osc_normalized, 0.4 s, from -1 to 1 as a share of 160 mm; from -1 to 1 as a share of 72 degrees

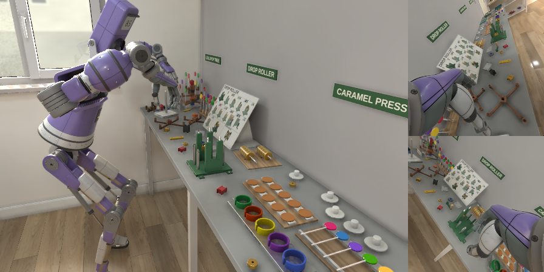R 418 -351 321, 0 0 -100, 76 65 0, 38, tips 15 20 124, 21 73 125, 4 73 126, -13 74 122. L 338 478 257, -5 4 -100, -78 62 7, 96, tips 15 12 123, 21 -106 124, 4 -106 125, -13 -107 122. Base. Camera 542 -1401 592, 2 94 -35, 100 -2 1

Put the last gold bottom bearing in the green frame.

[0.000, 0.000, 0.000, 0.000, 0.000, 0.000, 0.20, 0.000, 0.000, 0.000, 0.000, 0.000, 0.000, 0.000, 0.000, 0.000, 0.000, 0.000, 0.000, 0.000, 0.000, 0.000, 0.000, 0.000, 0.000, -1.00, 0.000, 0.000, 0.000, 0.000, 0.000, 0.000, 0.000, 0.000, 0.000, 0.000, 0.000, 0.000, 0.192, -0.419, 0.055]
